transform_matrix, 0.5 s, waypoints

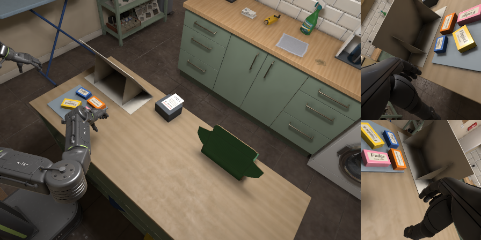R 480 -262 1018, 9 -14 -99, 85 53 0, 58, tips 13 4 105, 17 75 105, 4 75 105, -11 75 102, -23 77 91. L 477 254 1017, 9 14 -99, -84 54 0, 78, tips 12 6 105, 18 -85 105, 3 -85 105, -11 -85 102, -24 -84 88. Base. Camera 168 -845 1918, 52 28 -81, 60 -79 12
right matrix: -0.519 0.850 0.091 0.480 0.837 0.527 -0.144 -0.262 -0.171 0.002 -0.985 1.018; gripper: 0.058; thumb: 0.013 0.004 0.105; index: 0.017 0.075 0.105; middle: 0.004 0.075 0.105; ring: -0.011 0.075 0.102; little: -0.023 0.077 0.091
left matrix: -0.531 -0.843 0.090 0.477 -0.831 0.539 0.137 0.254 -0.164 -0.001 -0.986 1.017; gripper: 0.078; thumb: 0.012 0.006 0.105; index: 0.018 -0.085 0.105; middle: 0.003 -0.085 0.105; ring: -0.011 -0.085 0.102; little: -0.024 -0.084 0.088
base: 0.000 0.000 0.000

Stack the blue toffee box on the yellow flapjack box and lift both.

right matrix: -0.519 0.850 0.092 0.480 0.837 0.527 -0.145 -0.262 -0.172 0.001 -0.985 0.968; thumb: 0.013 0.005 0.105; little: -0.023 0.076 0.091
left matrix: -0.532 -0.842 0.089 0.477 -0.831 0.539 0.136 0.254 -0.162 -0.001 -0.987 0.966; gripper: 0.079; thumb: 0.012 0.006 0.104; ring: -0.011 -0.086 0.102
